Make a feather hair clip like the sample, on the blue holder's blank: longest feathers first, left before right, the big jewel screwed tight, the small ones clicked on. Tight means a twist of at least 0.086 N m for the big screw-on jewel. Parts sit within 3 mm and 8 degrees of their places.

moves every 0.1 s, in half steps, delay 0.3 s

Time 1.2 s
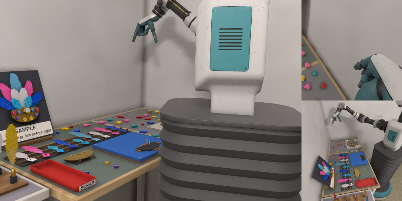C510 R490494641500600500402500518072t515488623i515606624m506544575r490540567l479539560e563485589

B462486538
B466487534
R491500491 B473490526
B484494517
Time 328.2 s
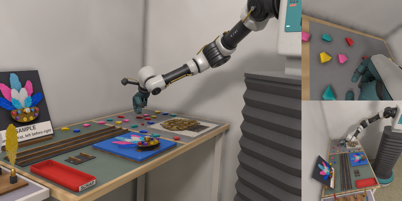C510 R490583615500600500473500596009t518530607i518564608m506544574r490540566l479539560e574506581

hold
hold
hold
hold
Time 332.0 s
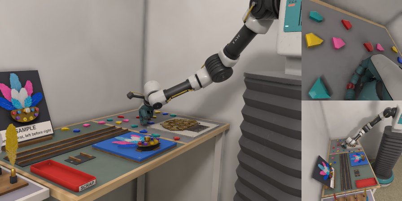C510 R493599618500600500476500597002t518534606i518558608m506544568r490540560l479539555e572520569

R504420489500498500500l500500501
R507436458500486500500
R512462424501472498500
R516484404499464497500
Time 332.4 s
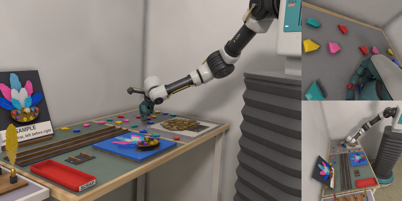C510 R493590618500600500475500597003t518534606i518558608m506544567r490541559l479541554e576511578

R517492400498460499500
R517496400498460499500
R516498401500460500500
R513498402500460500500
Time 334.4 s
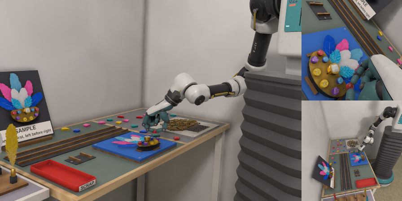C510 R507584535500600501402500519002t518534606i518558608m506544567r490542560l478541554e605531561

hold
R498498499
hold
hold
hold
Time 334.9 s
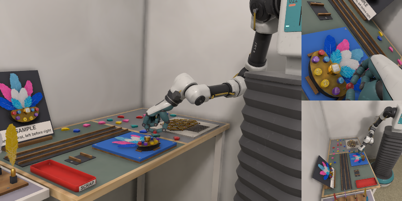C510 R506584535500600500402500519002t518534606i518558608m506544567r490542560l478541554e605531561

R496508498
R496516498
R498520499
R501518498
R499514497
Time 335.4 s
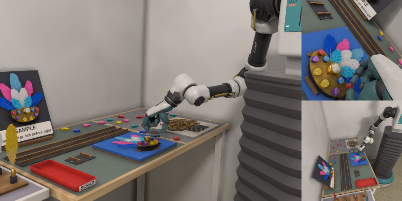C510 R506586536500600500402500519002t518534606i518558608m506544567r490542560l478541554e605531560

R499508497
R499504497
hold
hold
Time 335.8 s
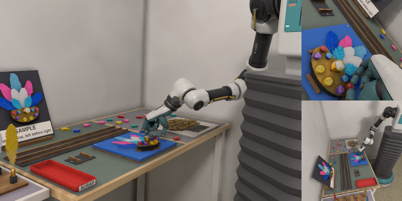C510 R506590536500600500402500519002t518534606i518558608m506544567r490542560l478541554e605533558

hold
R500500500
hold
R500500500500500500500
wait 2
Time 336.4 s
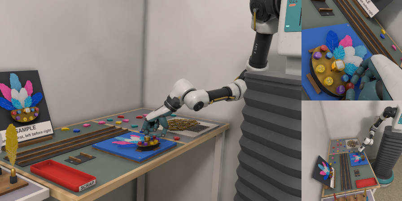C510 R506590536500600500402500519002t518534606i518558608m506544567r490542560l478541554e605532558

R501498498t500501500i500499500
Rt500499500i500499500
Rt500498500i500502500
R499498497t500496501i500504500
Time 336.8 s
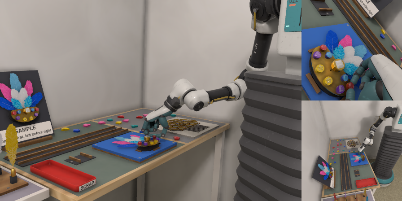C510 R506590536500600500402500519002t518534606i518558608m506544567r490542560l478541554e605532559

R499488497
R499476497t500499500i499503500m500500501r500500501l500500501
R499480497m500500504r500499503l500500502
R499490497m500500505r500498503
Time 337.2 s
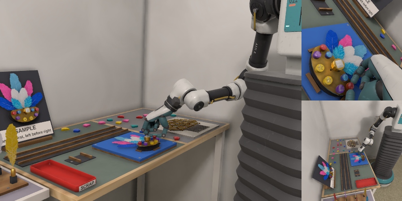C510 R506590536500600500402500519007t518531607i518561608m506544567r490542560l478541554e605532559

Rm500500505r500498503l500500502
Rm500500502r500500502
Rm500500502r500500502l500500502
Rt500505500i501495500r500501502l501499503
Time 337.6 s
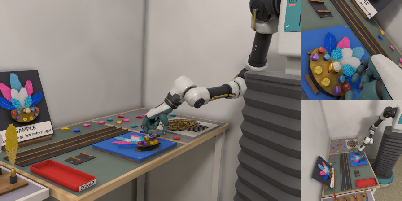C510 R506587536500600500402500519008t518530607i518563608m506544571r490540563l478540556e605531561

R497498496
R497496496i501495500l501499501
R497496496t500502500i500495500
R497496496i500495500
Rt500497500i501495500
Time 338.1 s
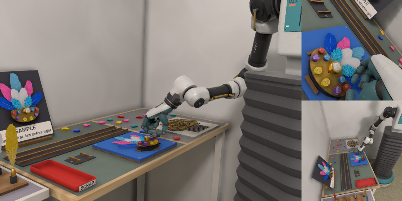C510 R506587536500600500402500519002t518534607i519559608m507544574r490540566l479539560e605531560

R499500497t500498499i500499499
R499504497t500503498i500497498m500500499r500500499l500500499
R499506497t500504500i500498500m500500501r500500501l500500501
R501508498t500504501m500500501r500500501l500500501
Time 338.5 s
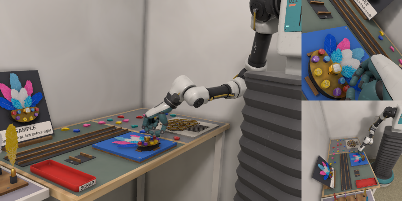C510 R506587536500600500402500519000t518534606i519553608m507544574r490540566l479539559e605531560

R501510498t500503501
R501514498t500504500i500499500
R504520497t500504500
R504526500
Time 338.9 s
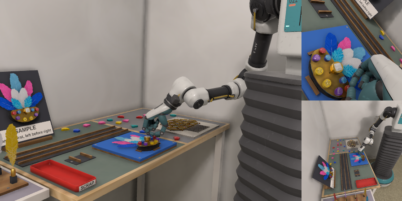C510 R506588535500600500402500519000t518538606i519552607m507543574r490540566l478539560e605532559

R506528501
hold
hold
R505492503t501491502i499510502
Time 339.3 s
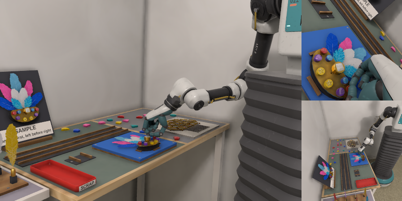C510 R505589535498600500402498518000t517541605i519552606m507544575r490540566l478539560e605533558

R504458500t500476501i497525501
R495424488t498471506i495538507
R490410469t498476514i497533517
R478424445t498474516i499527514
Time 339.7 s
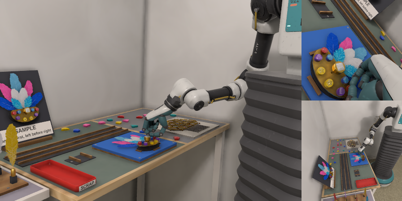C510 R506588535500600500402500519000t518536606i519557607m507544575r490540566l478539560e605531561

R467444423t499476510
R461456410t500483502i501507500
R459460409
R459460413t500497499i500502500
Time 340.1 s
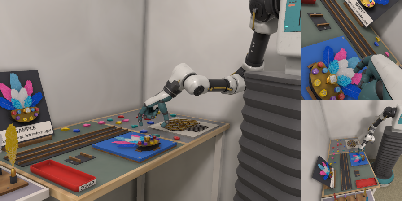C510 R503572528500600500402500519057t515500623i515601624m507544575r490540566l478539560e599536552

R463464418
R468468430
R476474444
R488484468
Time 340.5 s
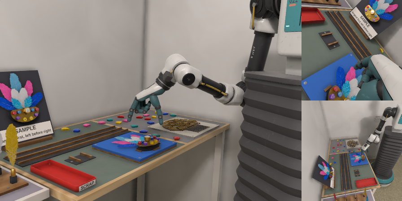C510 R495564510500600500402500519072t515488623i515606623m507544575r490540566l478539560e589545523

hold
hold
hold
hold
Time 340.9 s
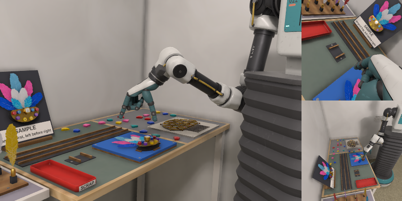C510 R490560500500600500402500519072t515488623i515606624m507544575r490540566l478539560e585544511

hold
hold
hold
hold
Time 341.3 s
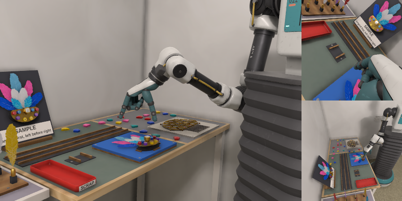C510 R490560501500600500402500519072t515488623i515606624m507544575r490540566l478539560e585544511

hold
hold
hold
hold
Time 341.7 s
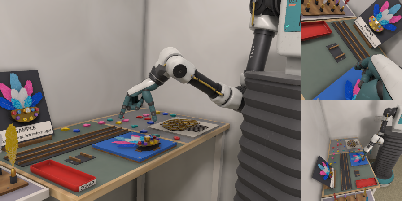C510 R490560501500600500402500519072t515488623i515606624m507544575r490540566l478539560e585544511

hold
hold
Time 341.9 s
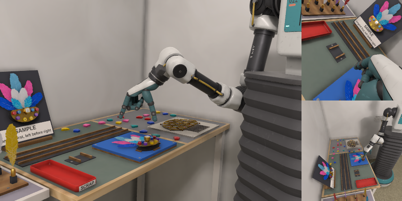C510 R490560501500600500402500519072t515488623i515606624m507544575r490540566l478539560e585544511

hold
hold
hold
hold
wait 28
done
